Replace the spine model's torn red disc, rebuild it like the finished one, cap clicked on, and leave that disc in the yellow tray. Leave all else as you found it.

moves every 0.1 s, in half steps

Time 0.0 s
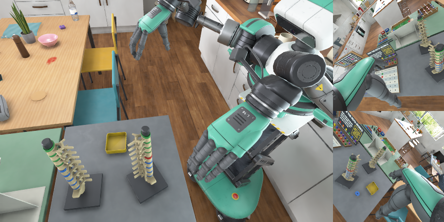C547 R491590400500600501414501448096t515488623i521606624m504606625r487607622l472604602e526589482 L529594306500600501585500552096t515512623i521394624m504394625r487393622l472396602e620589294

hold
B499498502
B497493505
B495486511
B492479517
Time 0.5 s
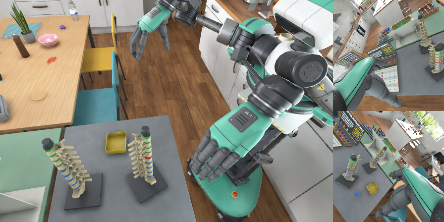C547 R490590400500600501415501447096t515488623i521606624m504606625r487607622l472604602e524589483 L531594306500600501584500553096t515512623i521394624m504394625r487393622l472396602e621589297

B489472523
B486465528
B485460532
B484456536
R499500502 B483453538
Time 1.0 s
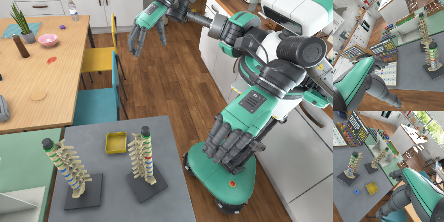C547 R488590406500600501422501438096t515488623i521606624m504606625r487607622l472604602e514589491 L538594318499600501578500563096t515512623i521394624m504394625r487393622l472396602e628589315

L498500501 B482450540
B481448541
B481448542
B482449541
B483452539
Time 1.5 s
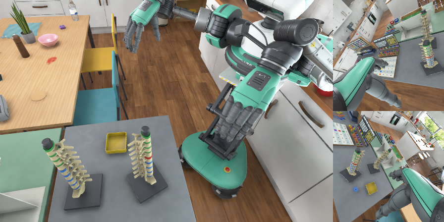C547 R484590413500600501430501428096t515488623i521606624m504606625r487607622l472604602e497589500 L546593332499600501569500572096t515512623i521394624m504394625r487393622l472396602e636589343

B483455536
B484459533
B486464529
B489470525
B491477519
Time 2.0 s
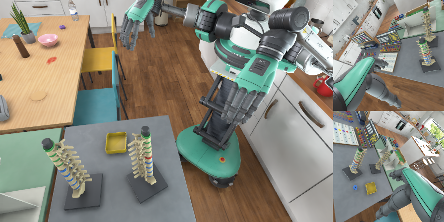C547 R480590418500600500439501420096t515488623i521606624m504606625r487607622l472604602e484589506 L550593345499600500560500580096t515512623i521394624m504394625r487393622l472396602e639589365

B494484513
B497491507
hold
hold
hold
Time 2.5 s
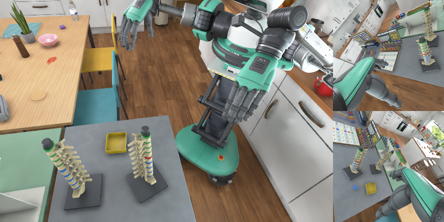C547 R479590417500600501441501419096t515488623i521606624m504606625r487607622l472604602e480589507 L551594346499600501559500581096t515512623i521394624m504394625r487393622l472396602e639589369

hold
hold
hold
hold
hold
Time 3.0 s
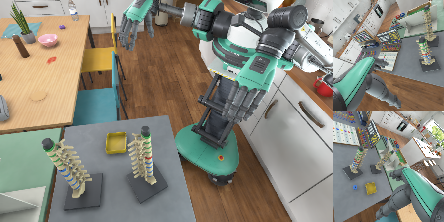C547 R479590418500600501441501419096t515488623i521606624m504606625r487607622l472604602e481589507 L551594346499600501559500581096t515512623i521394624m504394625r487393622l472396602e639589369

hold
Lr500502500
Li501500500m501500500r500520501l501508504
Li502500500r501551487l503537506
Li502500500m502500500r502562457l507561486
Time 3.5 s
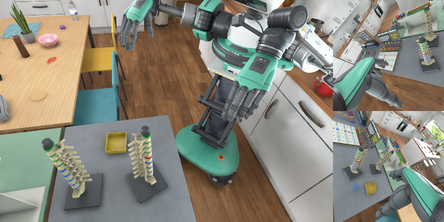C547 R479590418500600501441501419096t515488623i521606624m504606625r487607622l472604602e481589507 L551594346499600501559500581096t515512623i522395624m505394625r488433616l474422609e639589369

Lr502541448l506552460
Lr502514463l504525456
Lr501501487
Ll501500492
Lr500499496l500500495
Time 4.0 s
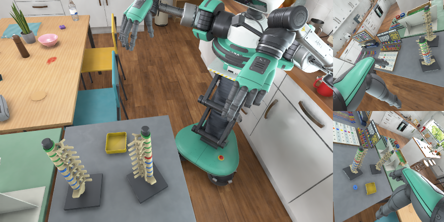C547 R479590418500600501441501419096t515488623i521606624m504606625r487607622l472604602e481589507 L551594346499600501559500581096t515512623i523394624m506394625r490460569l479461563e639589369

Ri499500500m500493500r500499500 Lr500499497l500499497
Ri497500500m500467494r500480501l501492504 Lr500500498l500500497
Ri495500500m501445473r501448487l503463506 Lr500500499l500500499
Ri495500500m502450457r502438457l507439486
Rm502473461r502459447l506448460
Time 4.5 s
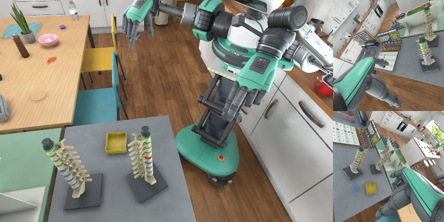C547 R479590418500600501441501419073t515488623i516605624m505547591r489544593l477551599e481589507 L551594346499600501559500581096t515512623i523394624m506394625r490460566l479461560e639589369

Rl504475456
Rm500498493r501499488
Rm500500495r501500498l501500492
Rr500500498l501500498
Rl500500498
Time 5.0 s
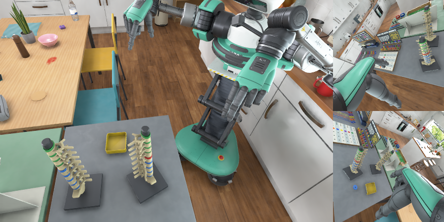C547 R479590418500600501441501419072t515488623i515605624m506544575r490540568l479539562e481589507 L551594346499600501559500581096t515512623i523394624m506394625r490460566l478461560e639589369

Rr500500498l500500498
R504500499499500496500r500500498l500500498
R509502495495502491500l500500498
R518504489492502486500r500501499
R525504485488504479500
R534504480485504469500e499506511
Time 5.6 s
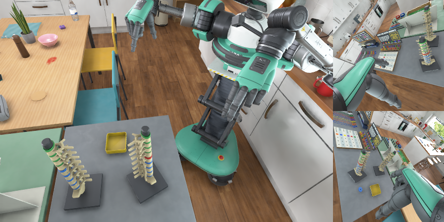C547 R483591415510599496440502420072t515488623i515605624m506544575r490540566l479539560e480590507 L551594346499600501559500581096t515512623i523394624m506394625r490460566l478461560e639589369

R542504478480508460500e499504513
R551500475479510450500e499510517
R557494475479512440500e498516513
R563486474478516429500e499514517
R565474473479520419500e498514515
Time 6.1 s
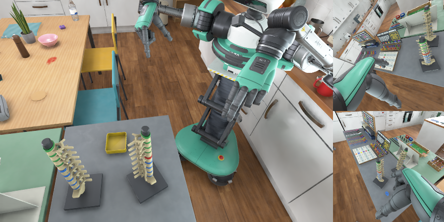C547 R495590409545587479437514424072t515488623i515605624m506544575r490540566l479539560e480593510 L551594346499600501559500581096t515512623i523394624m506394625r490460566l478461560e639589369

R564462478483522409500e499516519
R559448481486524400500e499518517
R548438484491526388500e498518523
R534426486497526378500e500518523
R514416490504526368500e501516525
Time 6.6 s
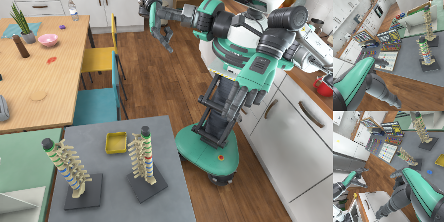C547 R512574402588513454456561434072t515488623i515605624m506544575r490540566l479539560e480597515 L551594346499600501559500581096t515512623i523394624m506394625r490460566l478461560e639589369

R491412492510526360500e502516529
R465416495517524354500
R439424497521520346500
R416440497524516342500
R398458498526512337500
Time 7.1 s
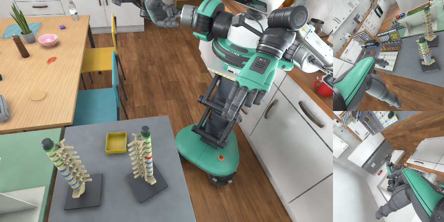C547 R503553400544438435531578446072t515488623i515605624m506544575r490540566l479539560e480601521 L551594346499600501559500581096t515512623i523394624m506394625r490460566l478461560e639589369

R394472499525504333500
R406476498521494334500
R429476493515484340500
R451480487513478347500
R461496480512476345500
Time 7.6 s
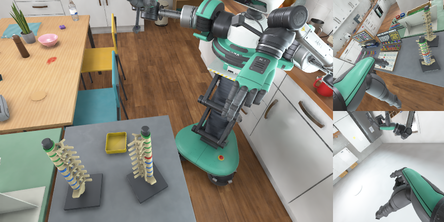C547 R476546398454463420589477460072t515488623i515605624m506544575r490540566l479539560e481603523 L551594346499600501559500581096t515512623i523394624m506394625r490460566l478461560e639589369

R466508476515478342500
R476526476518480343500
R490534478518484351500
R498542480520490365500
R504540486519498384500
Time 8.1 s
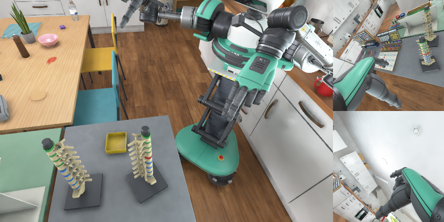C547 R471556392468537413508409459072t515488623i515605624m506544575r490540566l479539560e479604516 L551594346499600501559500581096t515512623i523394624m506394625r490460566l478461560e639589369

R504542493520506403500
R502558499525512412500
R500586508533512420500
R501614518540508428500
R505622526543502438500
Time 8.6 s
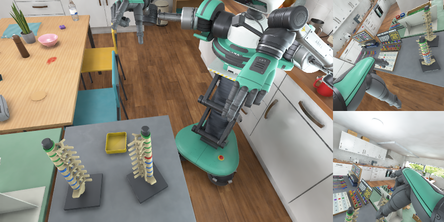C547 R473575393503569427443441442072t515488623i515605624m506544575r490540566l479539560e479605513 L551594346499600501559500581096t515512623i523394624m506394625r490460566l478461560e639589369

R513614530542498449500
R519596532539496456500
R522580533533496464500
R521564531529496469500
R520548526524496474500e501512504
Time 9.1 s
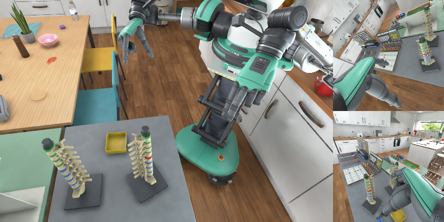C547 R478598401531580449431482430072t515488623i515605624m506544575r490540566l479539560e480607517 L551594346499600501559500581096t515512623i523394624m506394625r490460566l478461560e639589369

R516536520517496481500
R510522514513498488500
R507512509507500494500
hold
hold
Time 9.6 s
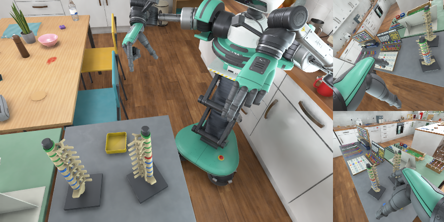C547 R482605405542581459431500428072t515488623i515605624m506544575r490540566l479539560e480609517 L551594346499600501559500581096t515512623i523394624m506394625r490460566l478461560e639589369

hold
hold
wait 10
R500502492t500501500i500496501 L496506501501496504500t500499500i501503501m500501500
R500504477t500506502i500488502 L488516503500492508500t500494501i500510501m500507500
R501508454t500511501i500483501 L478532504500484515500t500488501i500514501m500512500
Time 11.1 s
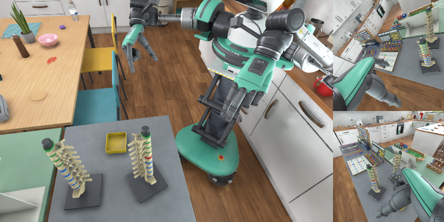C547 R482605402542581459431500428064t515491624i515597625m506544575r490540566l479539560e480609515 L550596346496600501556502583093t515508624i523402626m506398625r490460566l478461560e639590369

R502512433t500515501i500486501 L467546507500476521500t500486501i500512500m500512500
R501516410i500489500 L457562508500468529500t500488500i500511500m500512500
R501518394500500500500t500510500i500488500 L447574511500462535500t500490500i500504500m500511500
R503520387t500511500i500489500 L444580514500458537500i500504500m500505500
R503520385500500500500t500511500i500495500 L442580516500458537500t500498500i501500500m501500500
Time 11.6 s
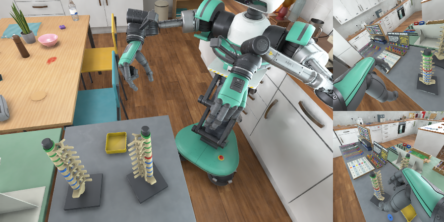C547 R482610378543581460431501427034t515511625i515577626m506544575r490540566l479539560e480611494 L536612348470595495525513596063t515492624i523414626m506414625r490460566l478461560e638599368

R501520385t500510500i500496500 L442578516500458537500t500491500i500505500m500502500r500500499l500500499e469542501
R502520389t500502499i500493499 L442580516501458539500t500499500i500501500m500502500r499500500l501500500e461544503
R501518402t501518497i502477495m500500497r500500498l500501498 L442580516501458539500t500493500i500504500m500505500r500500499l501500499e452548507
R502514418t500502500i500501500m500500499r500499500l501500500 L442582516500458537500t500503500i500499500m500501500r500500501l500500501e441554513
R500508442i499507501m500500501r500500501 L440578515500458537500t500503500e435552519
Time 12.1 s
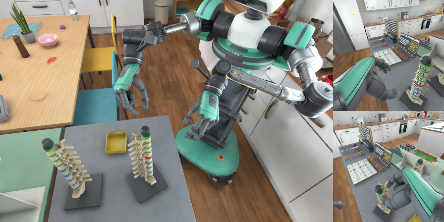C547 R483614354543581460432501427017t516523624i516567624m506544573r490540565l479539559e488609471 L521632351446581480485514598056t515487625i524417626m506417625r490460566l479461559e627611369

R500506465t499494501i499512502r500500501l500500501 L440582517500458537500e429558527
R498502484m500500501 L440580517499458540500m500499500e425558536
L441578519498458538500e423556545
L449568517499462534500e428548546
L456558513499468527500e438540545
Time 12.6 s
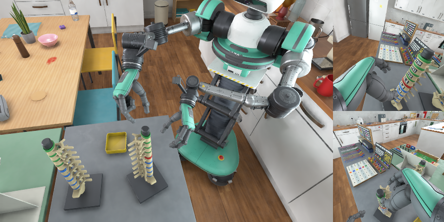C547 R482615350543581460431500427024t515519624i515574625m506544574r490540566l479539560e491608466 L507649354435564460452506587060t515490624i524416626m506416625r490460566l478461560e608624378

L469540509500478521500
L481524505499488513500
L494510502500494506500
L500502500501498502500
hold
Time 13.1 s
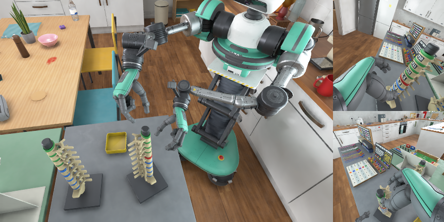C547 R482615350543581460431500428025t515519624i515574625m506544574r490540566l479539560e491608466 L503655355433557452442500581060t515490624i524416626m506416625r490460566l478461560e602629384

hold
hold
R503506497t500504500i500497500 L492498494t500497500i500501500m500501500
R506514492t501508499i501493499m500500498r500500498l500500498 L481496485t501489499i500505499m500505499r500500498l501500498
R510530485500502500500t500501500i500499500m500500499r499500500l501500500 L467494470500502500500t500497500i500501500m500502500r500500499l501500500
R513540480500504500500m500500501r500500501 L456492461500504500500t500502500i500501500r500500501
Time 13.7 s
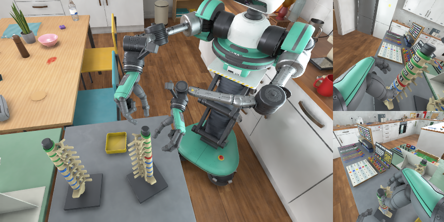C547 R483617349543581460431500428017t515524624i516570625m506544573r490540565l478539559e491609466 L500655353433557452442500581051t516484624i524419625m506419625r490460565l479461559e599628385

R515542479500504500500m500500501r500500501l500500501 L453492459r500500501
R512534482 L459494464500504500500
R509524487e505504495 L470500475e474484518
R508516491 L482504487
R505506496 L492504494
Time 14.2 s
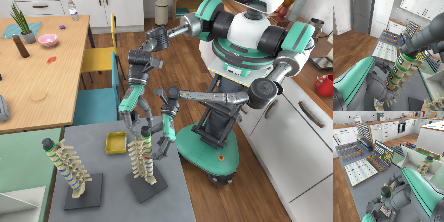C547 R486626345542581459430500429022t515521624i515573625m506544574r490540566l478539560e493612464 L490654344432558454444500583055t515488624i524418625m506418625r490460566l479461560e592624390

hold
L500500500
hold
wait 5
Rt500506500i500495500 Lt500494500i500505500m500505500
hold
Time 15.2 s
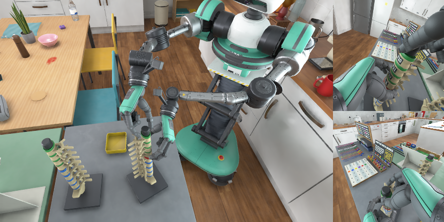C547 R486626345542581459429500429018t515524624i515570625m506544574r490540566l478539560e493612464 L489655344432557454444500583050t515486624i524421625m506421625r490460566l479461560e592625391

Ri500495500 Li500505500m500505500
Rt500504500i500495500 Lt500496500i500505500m500505500
Rt500499500i500495500 Lt500496500i500505500m500505500
R500498500i500495500 Li500505500m500505500
Ri500495500 Lt500501500i500501500m500505500
Rt500507498i500494498 Lt500493499i500503499m500503499l500500499
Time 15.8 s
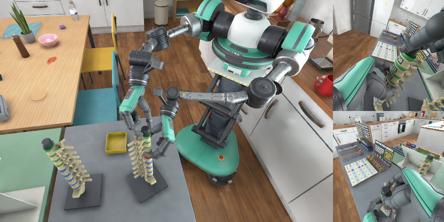C547 R486626345542581459429500429013t515525624i516563626m506543574r490540566l478539560e493612464 L490655344432557454444500583040t515483625i524427626m506428626r490460566l479461560e592625391

Rt502521494i503482493m500500498r500500498l501500498 Lt501479495i499509498m500508497r500500497l500500498
Rt503532488i505471486m500500497r500500497 Lt503466490i498515496m499513495l500500497
Rt504534486i506468484m500500497r500500497l501500497 Lt503464488i498517495m499515494r500500497
Rm500500497r500500497 Li498519495m499517494r500500497l501499497
Rm500500497r500500497l501500497 Lr500500497
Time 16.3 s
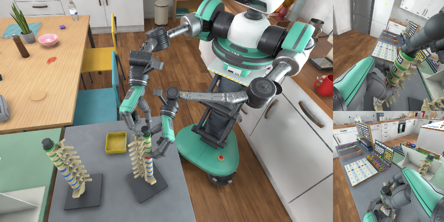C547 R486626345542581459429500429009t515529624i516562625m506544571r490540563l479539557e493612464 L489655344432557454444500583036t515479624i524428625m506429625r490460562l479461556e592625391

Rm500500497r500500497 Lr500500497l501499498
Rm500500497r500500497l500500498 Lr500500497l500500498
Rm500500497r500501497l500500498 L500500500
L500504500t503465488r500499497l500500498
R501496502m500500497r500501498l500501498 L500508500
R501494502 L500510500
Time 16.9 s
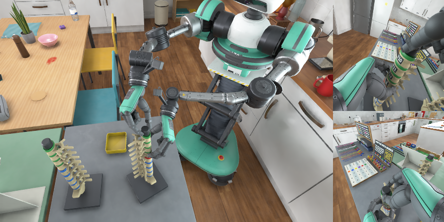C547 R486626345542581459429500429009t515529624i516562625m506544565r491541558l479540553e493612464 L489655344432557454444500583036t515479624i524428625m506429625r490459557l479460552e592625391

R501492502 L500514500r499499499l500499499
R500486500m500501498r499501499l500501499 L500514500
R500480500 L500514500
R500476500 L500516500r500498499l500499499
R499486502r500502499l500501499
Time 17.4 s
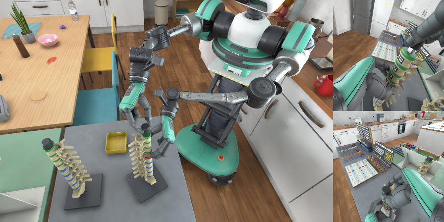C547 R486623345541581458429500429009t514529624i516562625m506545562r490542556l478541551e493611463 L490655344432557454444500583036t516479624i524428625m506429625r490458556l478459551e592625391

hold
R498500499
hold
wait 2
R497502497
R496504495t506532487
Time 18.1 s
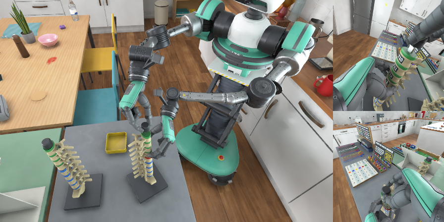C547 R486622345542581459429500429009t514529624i516562625m506545562r490543556l478542551e493610463 L490655344432556454444501583036t517479624i524428625m506429625r490457556l478458551e592625391

hold
hold
Lt500465488
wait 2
R498490499t504531488i505471486 Lt500467489i497517495m500515495
R496480501t504527490i504474488 Lt499471491i498516496m500513496
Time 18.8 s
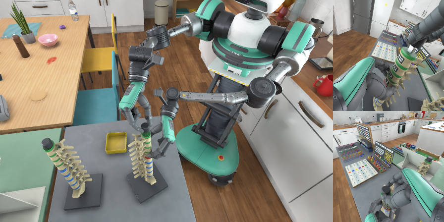C547 R486622345542581459429500429009t516529624i516562625m506545562r490543556l478542551e493610463 L490655344432556454444501583036t517479624i524428625m506429625r490457556l478458551e592625391

R486476510500502500500t504525491i504476490 Lt498473493i498514497m500512497
R474486526t503523492i503478491 Lt498475493m499511497
R455504548500502500500t503522493i502479491 L498510499t498476494i498513497
R440522567500502500500t503521493i503480492 L498502499t498477494i498512497m499510497
R425532581500504500500t502520494e458522580 L498488499t498478494
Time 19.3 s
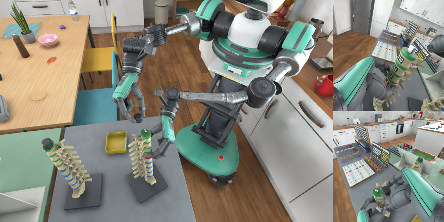C547 R479620354541581458428500430010t516528624i515562625m507545562r490543556l478542551e488612471 L490655344432557454444500583037t516480624i524428625m507429625r490457556l478458551e592625391

R421536589i503481493 L500472500t498478495i498512498
R425542594501504498500t502520494 L500456500t500479495i499511498
R435550593 L502448499t502479495m500510497
R445562593500504500500 L502446501
R456576587500504500500 L502448499
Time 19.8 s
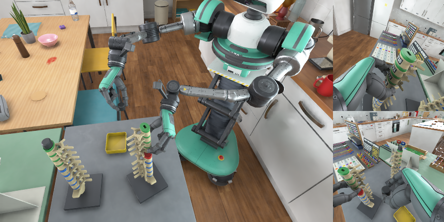C547 R462631374540581457426500433010t516528624i515562625m507545562r490543556l478542551e481618493 L489647344432557455444500583037t512480624i524429625m506428625r490457556l478458551e592622389

R475592580500504500500e495522593 L500448500e498472494
R492602569502504499500 L500450500t504479495
R515610554t501519494 L502448499
R534614540502504499500 L502450499
R550612523500504500500 L500450500
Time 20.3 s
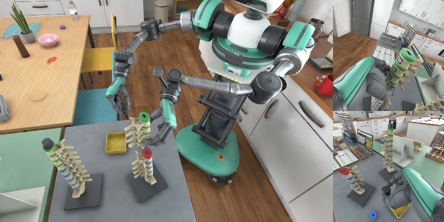C547 R461658392538581456423500436010t516528624i515562625m507545562r490543556l478542551e482624512 L489633344432557455445500583037t513480624i524429625m507429625r490457556l478458551e592616388

R560610512500504500500 L500450500
R570606499500504500500 L500450500t504479495
R578600490500504500500 L502450499e497466497
R584594482500504500500 L502454499e499456496
R584592480500504500500 L501456498e498462499
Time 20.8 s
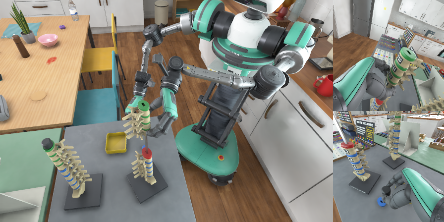C547 R478684392536581454421500438010t515528624i515562625m507545562r490543556l478542551e485634514 L489621344432557455444500583037t514480624i524429625m507429625r490457556l478458551e591608388

R585590478500504500500 L500468500t504479495e498474501
R584592480500504500500 L501480502i498510498m499509498e500484500
R584592480500504500500 Le499486498
R579590480500504500500 L502494499
R568580483500504500500
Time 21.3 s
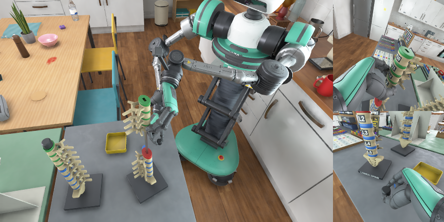C547 R499707387535581453419501441010t515528624i515562625m507545562r490543556l478542551e495651507 L489617344432557455445500583037t516480624i523428626m506429625r490457556l478458551e591604387

R549566488
R527548494e525526487
R510534499e514512492
R502516499e505504496 Lt501479495
R501506502500502500500e502502499
